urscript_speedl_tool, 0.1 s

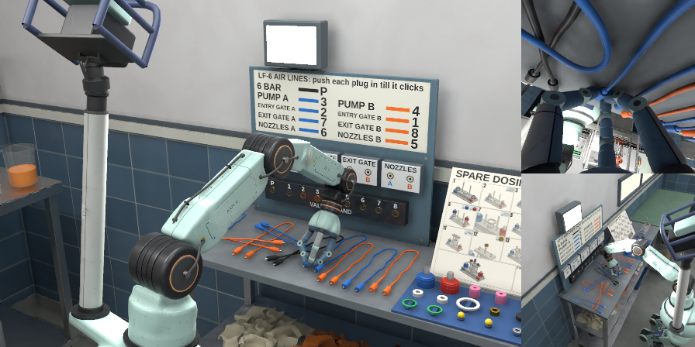R 118 804 1571, -36 82 -45, 74 -4 -67, 6, tips 0 -24 143, 3 -1 144, -6 -1 146. Base. Camera 1677, -1 32 95, 100 3 0

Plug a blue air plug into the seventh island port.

speedl(in_tool([0.000, 0.000, 0.000, 0.00, 0.00, 0.00]), a=5)
rq_move(175)
set_thumb([0.000, 0.000, 0.000])
set_index([0.000, 0.000, 0.000])
set_middle([0.000, 0.000, 0.000])
set_base([0.000, 0.000, 0.00])
